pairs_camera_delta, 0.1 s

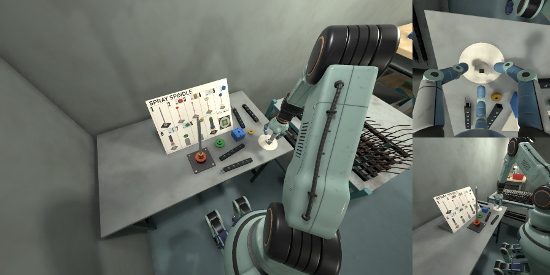R 360 0 820, 0 56 83, -100 0 0, 55, tips 0 -35 147, 31 18 147, -31 17 147. Base. Camera 729, 0 -56 -83

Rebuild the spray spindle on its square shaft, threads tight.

position x=-1 y=+2 z=+2 grip=-7 thumb thumb_x=+0 thumb_y=+6 thumb_z=+0 index index_x=-5 index_y=-3 index_z=+0 middle middle_x=+4 middle_y=-2 middle_z=+0 | base forward=+0 left=+0 turn_left=+0.0
